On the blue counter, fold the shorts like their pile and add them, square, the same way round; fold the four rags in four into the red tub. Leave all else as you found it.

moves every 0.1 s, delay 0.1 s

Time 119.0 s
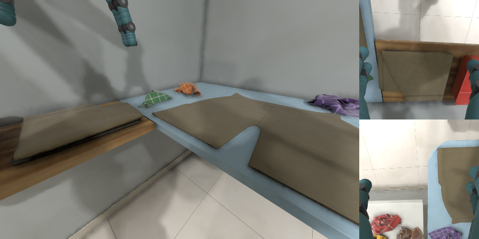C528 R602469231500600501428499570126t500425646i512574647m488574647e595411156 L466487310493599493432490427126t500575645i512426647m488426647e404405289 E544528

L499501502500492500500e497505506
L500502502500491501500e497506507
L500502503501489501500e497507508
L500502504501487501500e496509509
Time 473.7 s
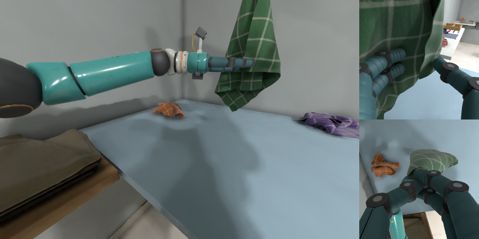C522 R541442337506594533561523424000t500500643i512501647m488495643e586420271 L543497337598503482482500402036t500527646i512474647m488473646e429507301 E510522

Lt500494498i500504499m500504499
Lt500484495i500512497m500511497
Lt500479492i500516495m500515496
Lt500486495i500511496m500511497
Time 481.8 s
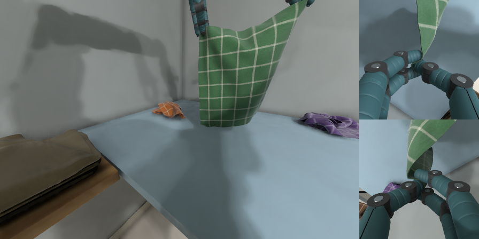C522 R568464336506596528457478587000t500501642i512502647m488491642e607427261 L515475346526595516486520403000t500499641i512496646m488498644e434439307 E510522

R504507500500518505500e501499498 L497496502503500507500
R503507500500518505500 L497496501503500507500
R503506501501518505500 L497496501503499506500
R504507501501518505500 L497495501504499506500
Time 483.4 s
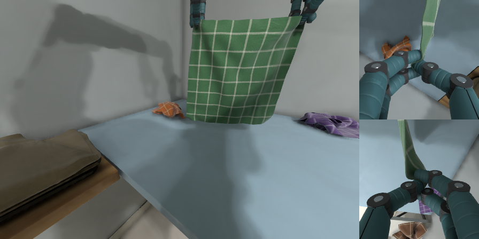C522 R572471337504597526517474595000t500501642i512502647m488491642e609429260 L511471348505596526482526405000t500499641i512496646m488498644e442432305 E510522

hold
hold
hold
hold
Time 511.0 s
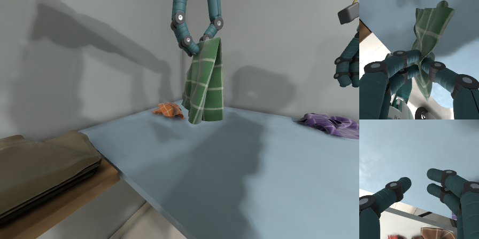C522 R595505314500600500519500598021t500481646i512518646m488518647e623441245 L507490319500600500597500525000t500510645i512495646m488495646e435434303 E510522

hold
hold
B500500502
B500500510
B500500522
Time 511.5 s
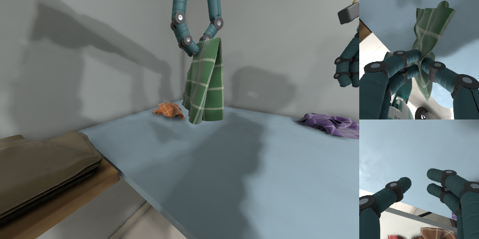C522 R595505315500600500519500598021t500481646i512518646m488518647e623441245 L507490319500600500597500525000t500510645i512495646m488495646e434434303 E510522

B500500535
B500500546
B500500556
B500500564
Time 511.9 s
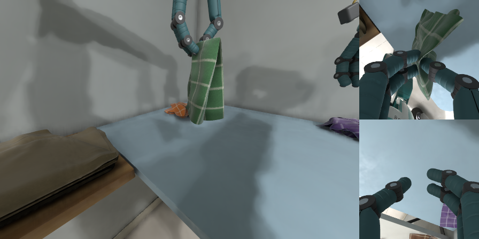C522 R592502320500600500514500599021t500481646i512518646m488518647e623439252 L504488320500600500595500530000t500510645i512495646m488495646e432431300 E510522

B500500570
B500500573
B500500574
R500500500 B500500573
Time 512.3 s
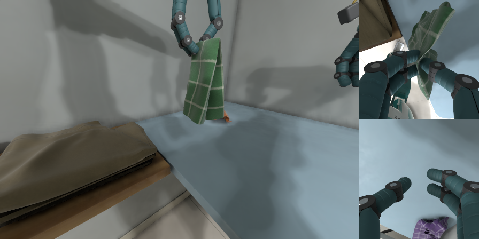C523 R597502320500600500515500599021t500481646i512518646m488518647e628439252 L509488320500600500596500529000t500510645i512495646m488495646e437431301 E510522

B500500568
B500500562
B500500554
B500500544
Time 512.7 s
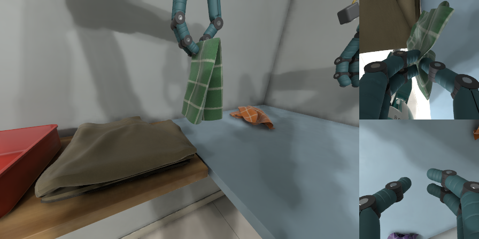C523 R593504317500600500516500599021t500481646i512518646m488518647e622441248 L504490318500600500596500528000t500510645i512495646m488495646e432433300 E510522

B500500532
B500500519
hold
hold
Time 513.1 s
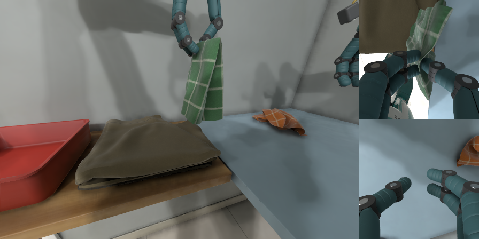C522 R590502317500600500519500598021t500481646i512518646m488518647e618439248 L502488321500600499597500525000t500510645i512495646m488495646e429431305 E510522

hold
hold
hold
hold
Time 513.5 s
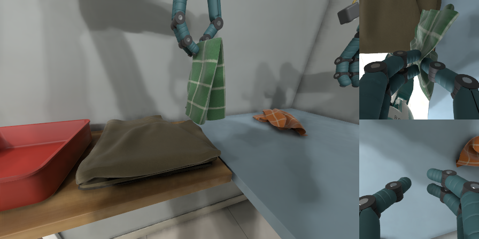C522 R591502316500600500519500598021t500481646i512518646m488518647e618439247 L503488321500600500597500525000t500510645i512495646m488495646e430431305 E510522

hold
E512502
E537505
E563509
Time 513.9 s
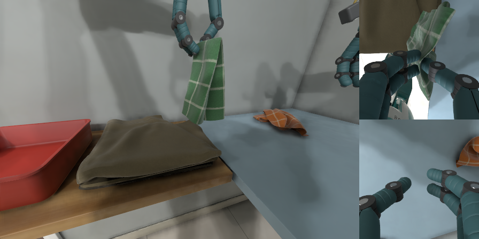C522 R591502316500600500519500598021t500481646i512518646m488518647e618439247 L503488321500600500597500525000t500510645i512495646m488495646e430431305 E511522

E575511
E564510
hold
hold
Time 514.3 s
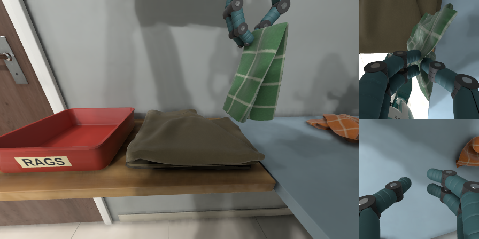C524 R612502293500600500543500590021t500481646i512518646m488518647e621438219 L528487319500600500600500500000t500510645i512495646m488495646e453431322 E527524

hold
hold
hold
hold
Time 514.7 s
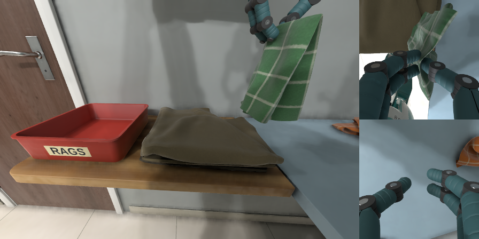C525 R617501282500600500551500586021t500481646i512518646m488518647e619438207 L536487316499600500600500490000t500510645i512495646m488495646e462430326 E530525

hold
hold
hold
hold
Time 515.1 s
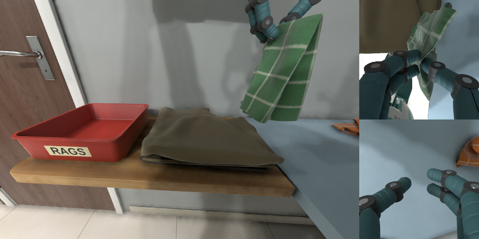C525 R617501282500600500551500586021t500481646i512518646m488518647e619438207 L536487316499600500600500490000t500510645i512495646m488495646e462430326 E530525

hold
hold
hold
L493500502
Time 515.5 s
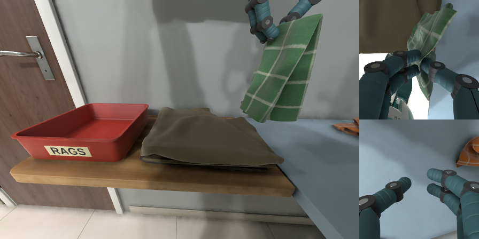C525 R617501282500600500551500586021t500481646i512518646m488518647e619438207 L536487316499600500600500490000t500510645i512495646m488495646e462430326 E530525

L484499504
L474499506500499500500
L467499507
L465499508500499500500
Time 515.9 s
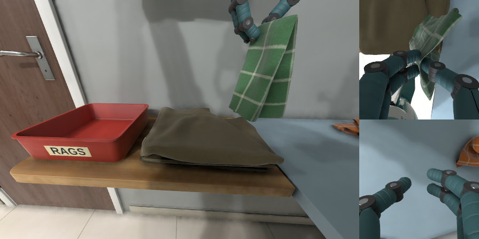C525 R617501282500600500551500586021t500481646i512518646m488518647e619438207 L527487318500600500600500491000t500510645i512495646m488495646e455430327 E530525

L465499508500499500500
L465499508500499500500
L466498508
L466498508500499501500e466499496
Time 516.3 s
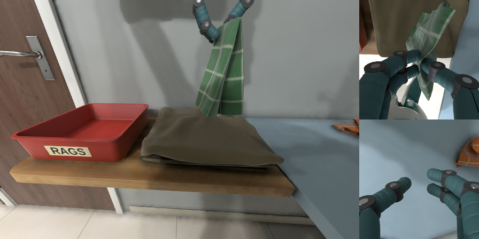C525 R617501282500600500551500586021t500481646i512518646m488518647e619438207 L512486321500600500600500492000t500510645i512495646m488495646e439431329 E530525

L465499508500498501500e465499494
L465499508e465501493
L465499508500499500500
L465499508
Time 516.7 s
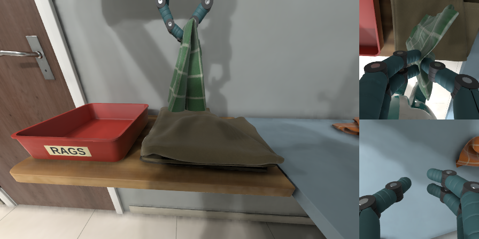C525 R617501282500600500551500586021t500481646i512518646m488518647e619438207 L496486325500600500600500494000t500510645i512495646m488495646e424431326 E530525

L466499508500499500500
L466498508
L465499508500499501500
L465501507
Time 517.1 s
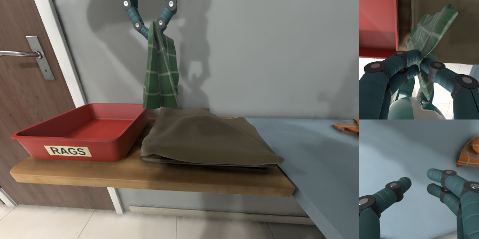C525 R617501282500600500551500586021t500481646i512518646m488518647e619438207 L481485328500600500600500496000t500510645i512495646m488495646e408433322 E530525

L466502507
L465503506
L465504506
L465504506
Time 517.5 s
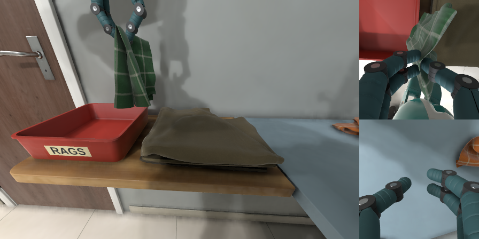C525 R617501282500600500551500586021t500481646i512518646m488518647e619438207 L465486331500600500600500496000t500510645i512495646m488495646e395436314 E530525

L465504505
L465504505
L465504506
L465504506
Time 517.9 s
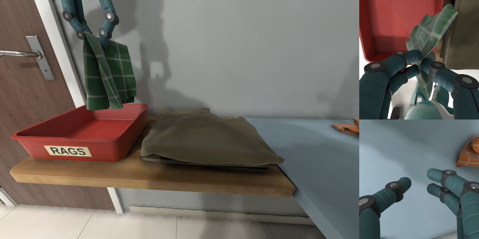C525 R617501282500600500551500586021t500481646i512518646m488518647e619438207 L450488334500600500600500496000t500510645i512495646m488495646e383439304 E530525

L465505505
L466508505
L469511504e485507479
L472517502e487507480
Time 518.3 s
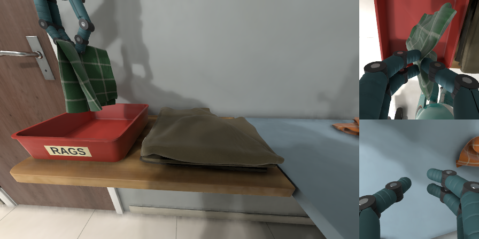C525 R617501282500600500551500586021t500481646i512518646m488518647e619438207 L434491336500600499600500496000t500510645i512495646m488495646e375440293 E530525

L475523502e488507481
L480528501501499501500e492504485
L487529501
L492526500
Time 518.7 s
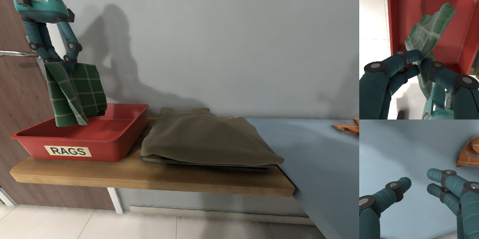C525 R617501282500600500551500586021t500481646i512518646m488518647e619438207 L424502336500600500600500496000t500510645i512495646m488495646e370443286 E530525

L496518500500500500500
L498510500
hold
hold
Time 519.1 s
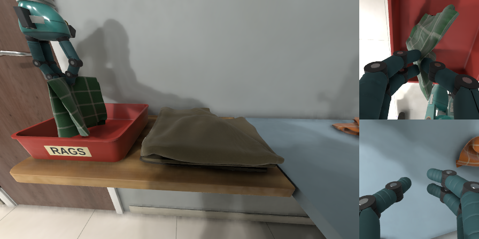C525 R617501282500600500551500586021t500481646i512518646m488518647e619438207 L423509336500600500600500496000t500510645i512495646m488495646e370443284 E530525

hold
hold
hold
hold
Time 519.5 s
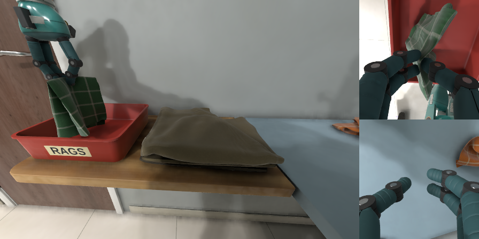C525 R617501282500600500551500586021t500481646i512518646m488518647e619438207 L423509336500600500600500496000t500510645i512495646m488495646e370443284 E530525

hold
hold
hold
L498502501500500501500
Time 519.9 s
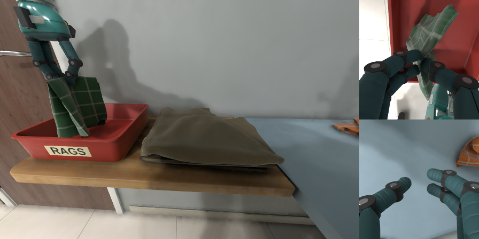C525 R617501282500600500551500586021t500481646i512518646m488518647e619438207 L423509336500600500600500496000t500510645i512495646m488495646e370443284 E530525

L495504501500500502500
L492506501500500504500
L490508502500500506500
L493511502500500507500
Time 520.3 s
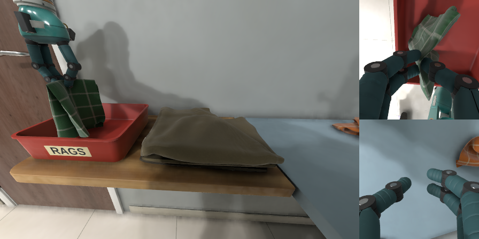C525 R617501282500600500551500586021t500481646i512518646m488518647e619438207 L420511337495600500600505496000t500510645i512495646m488495646e370443284 E530525

L497512501501500508500
L501513500501500509500
L505513500500500509500
L509509500500500507500
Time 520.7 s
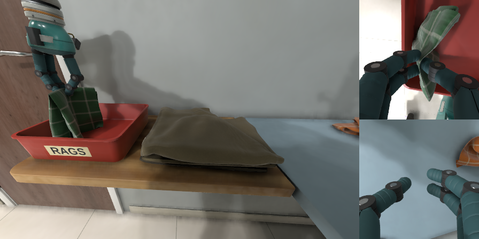C525 R617501282500600500551500586021t500481646i512518646m488518647e619438207 L419516337483598501598517496000t500510645i512495646m488495646e372442289 E530525

L513505499
L515504499500500502500
L515504499500500502500
L515504500500500502500
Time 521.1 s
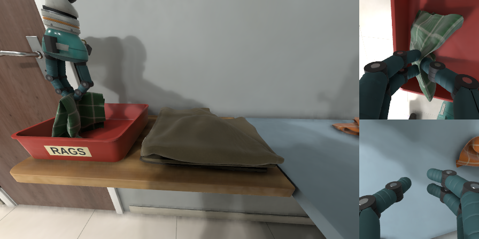C525 R617501282500600500551500586021t500481646i512518646m488518647e619438207 L424519337477597501597523496000t500510645i512495646m488496646e377442297 E530525

L514504500
L513506499500500501500
L513507499
L513508500
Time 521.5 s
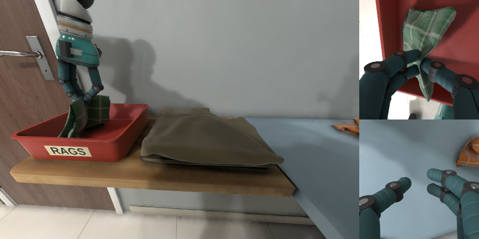C525 R617501282500600500551500586021t500481646i512518646m488518647e619438207 L430521337475597501597525496000t500510645i512495646m488496646e381442303 E530525

L512509500
L511509500
L511508499
L510507499
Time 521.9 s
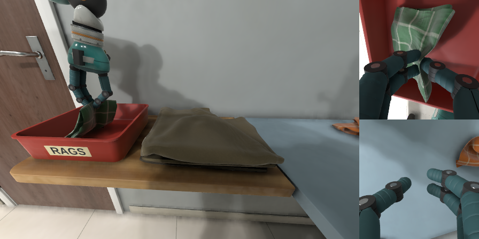C525 R617501282500600500551500586021t500481646i512518646m488518647e619438207 L435525337474597501597526496000t500510645i512495646m488496646e385443308 E530525

L507505500
L504502500
hold
hold
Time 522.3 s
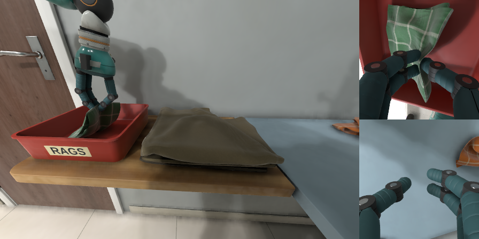C525 R617501282500600500551500586021t500481646i512518646m488518647e619438207 L438527336475597501597525496000t500510645i512495646m488496646e388444311 E530525

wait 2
L501503500
L503507500
L505510500
L507512500500499501500
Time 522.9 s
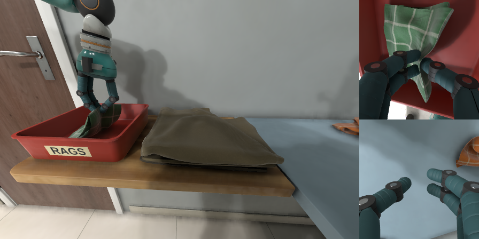C525 R617501282500600500551500586021t500481646i512518646m488518647e619438207 L439529336475597501597525496000t500510645i512495646m488496646e388445312 E530525

L507513500e511501510
L507514500
L507514500
L505515500
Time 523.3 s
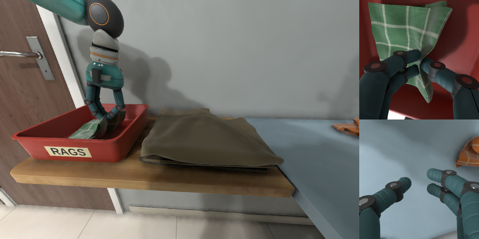C525 R617502282500600500551500586021t500481646i512518646m488518647e619438207 L442535336474597501596526497000t500510645i512495646m488496646e393446316 E530525

L505514500
L504514500
L503511500
L503508500
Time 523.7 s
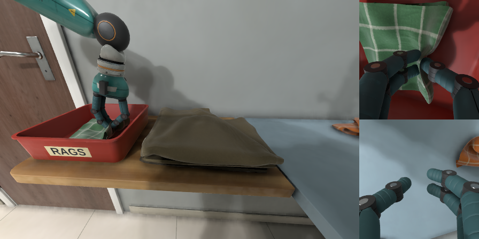C525 R617502282500600500551500586021t500481646i512518646m488518647e619438207 L444542336474596501596526497000t500510645i512495646m488496646e396449320 E530525

hold
L500501500
hold
hold
L500501500500500499500t500475485i500519489m500519489
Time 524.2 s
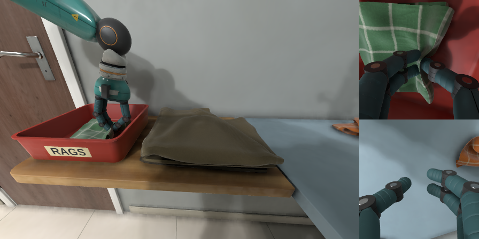C525 R617502282500600500551500586021t500481646i512518646m488518647e619438207 L445543336474597501596526497000t500510645i512495646m488496646e397450320 E530525

L501501500500500498500t500488493i500507495m500506495
L502501500t500503499i500493499m500492499
L502501500501500498500t500509501i500488501m500487501
L502501500t500511501i500487501m500486501
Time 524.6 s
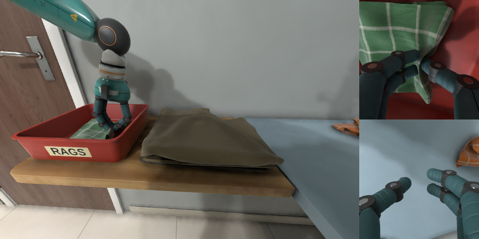C525 R617502282500600500551500586021t500481646i512518646m488518647e619438207 L445543336476597501597524497002t500510644i512492645m488492645e397450320 E530525

L501501500500500498500i500491501m500491501
L501501500t500503500i500497500m500497500
L501501500500500498500
hold
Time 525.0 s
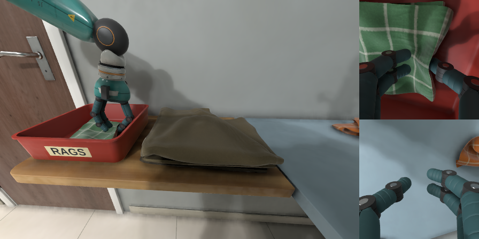C525 R617502282500600500551500586021t500481646i512518646m488518647e619438207 L446544336479598501598522497022t500520645i512481647m488481646e396449319 E530525

hold
hold
L502500500500500497500
L505501500499500493500
L507501499499500488500
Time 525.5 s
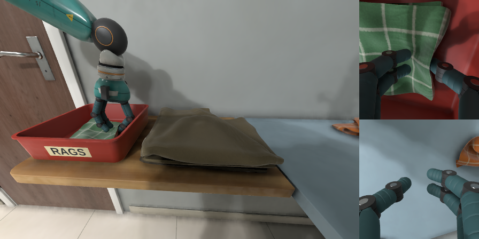C525 R617502282500600500551500586021t500481646i512518646m488518647e619438207 L446544336481598501598519497021t500520645i512482647m488482646e395449318 E530525

L509500499499500485500
L510500499499501484500
L510500500500501484500
L508493500500500487500
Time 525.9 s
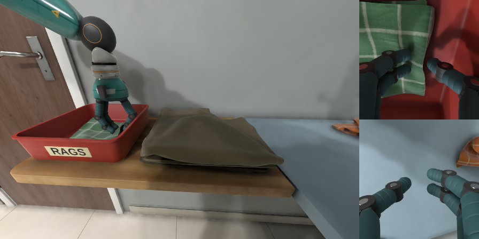C525 R617501282500600500551500586021t500481646i512518646m488518647e619438207 L451544336502600499600498496021t500520645i512482647m488482646e389448314 E530525

L506486500500500491500
L504482500
L501480500
L499479500
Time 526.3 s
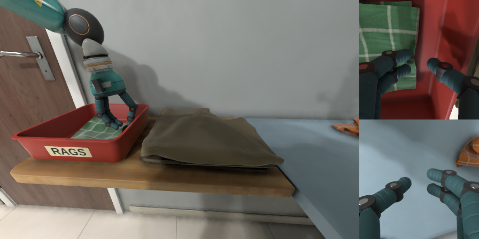C525 R617502282500600500551500586021t500481646i512518646m488518647e619438207 L454538336516599500599484496021t500519645i512482647m488482646e384445308 E530525

L497479500499500501500
L497479500500500502500
L496479500500500502500
L494480498500500502500
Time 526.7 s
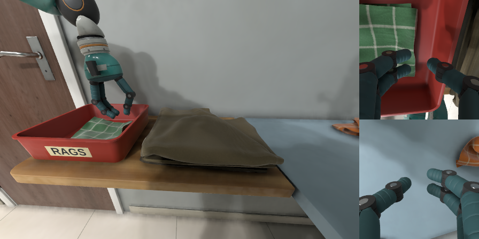C525 R617502282500600500551500586021t500481646i512518646m488518647e619438207 L453530336515599500599485496021t500519645i512482647m488482646e383444305 E530525

L492481497500500503500
L491481496500500503500
L490481497500500503500
L491481497500500503500
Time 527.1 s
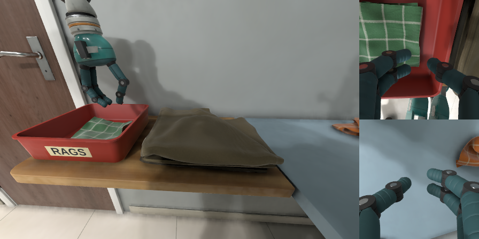C525 R617502282500600500551500586021t500481646i512518646m488518647e619438207 L450521335511599500599489496021t500519645i512482647m488482646e380442301 E530525

L491481496500500503500
L491481496499500503500
L491481497500500503500e495502493
L491482497500500503500
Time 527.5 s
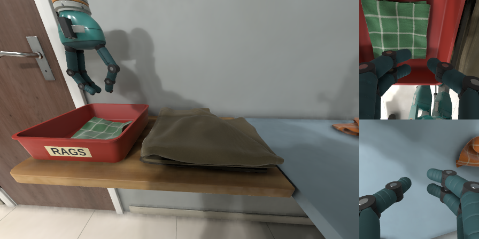C525 R617502282500600500551500586021t500481646i512518646m488518647e619438207 L445512333507600500600493496021t500519645i512482647m488482646e378441297 E530525

L491482496500500503500
L490481496500500503500
L491482496500500502500
L493485497500500502500
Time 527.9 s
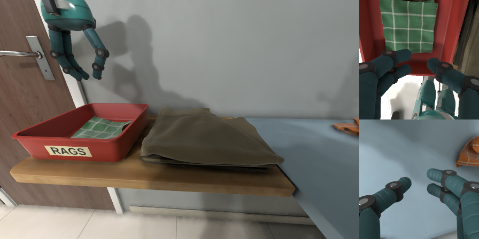C525 R617501282500600500551500586021t500481646i512518646m488518647e619438207 L441504332502600500600498496021t500519645i512482647m488482646e375441294 E530525

L495490498
L497495499499500501500
hold
L500500501
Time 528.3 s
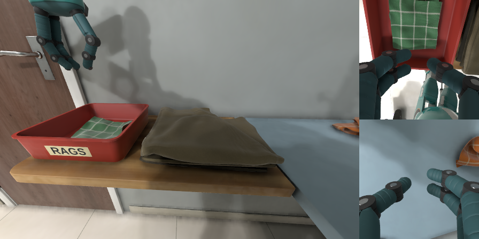C525 R617501282500600500551500586021t500481646i512518646m488518647e619438207 L439499330500600500600500496021t500519645i512482647m488482646e374441292 E530525

hold
hold
hold
E492499
E470498
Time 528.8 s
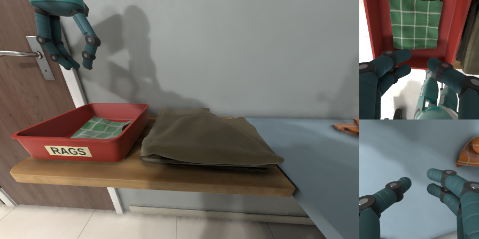C525 R617501282500600500551500586021t500481646i512518646m488518647e619438207 L439499331500600500600500496021t500519645i512482647m488482646e375441293 E530525

E438496
E405495
E380494
E367493
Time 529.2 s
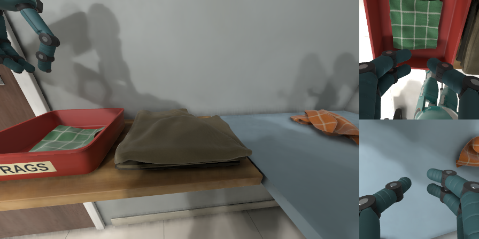C524 R610506295500600500537500593021t500481646i512518646m488518647e624442222 L426503314500600500599500512021t500519645i512482647m488482646e369445267 E517524

E369493
E385494
E414495
E449497
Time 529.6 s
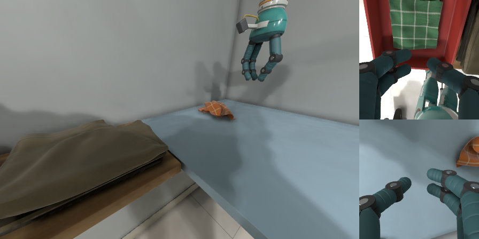C523 R556504344500600500481500598021t500481646i512518646m488518647e607440289 L390501262500600500577500563021t500519645i512482647m488482646e368443191 E482522

hold
hold
hold
hold
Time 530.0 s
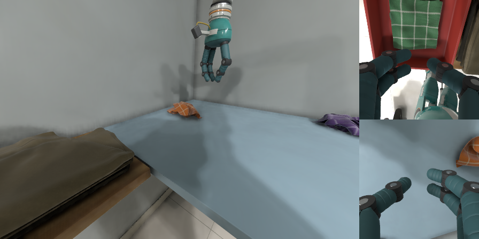C522 R530501353500600500457500590021t500481646i512518646m488518647e593438314 L390499232500600500559500581021t500519645i512482647m488482646e386441158 E475522

hold
hold
R500501502500497500500t500495500i500505500m500505500 L504498503500503500500
R499503505501492500500t500492500i500508500m500508500 L507496507500506500500
R499506508501488499500i500507500 L511493511500509501500
